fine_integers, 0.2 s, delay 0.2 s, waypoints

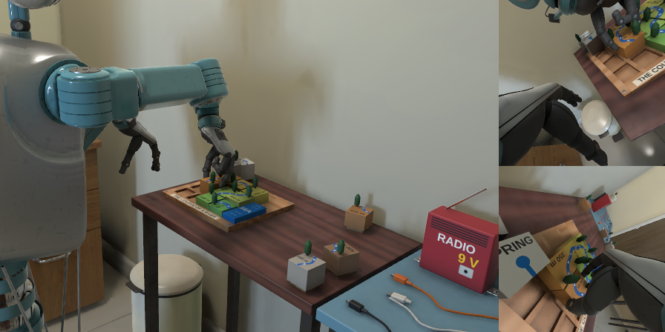R 529 -152 55, -32 4 -95, -10 -99 -1, 31, tips 14 15 124, 15 77 125, 7 45 63. L 435 44 58, -17 0 -99, -99 0 17, 96, tips 15 12 123, 21 -106 124, 4 -106 125. Base. Camera -431 -1052 559, 73 60 -33, 64 -76 5
52949,-15215,5473,-30720,1561,5093,3083,1438,1513,12413,1527,7711,12535,659,4481,6260,43538,4359,5804,21322,-21306,-1848,9600,1518,1196,12310,2120,-10564,12425,408,-10618,12530,0,0,0

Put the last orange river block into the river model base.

52948,-15212,5595,-30720,1561,5085,3506,1429,1179,12427,1488,7989,12550,662,4486,6255,43600,4316,5801,21325,-21325,-1748,9600,1518,1196,12310,2120,-10564,12425,408,-10618,12530,55,-22,-1
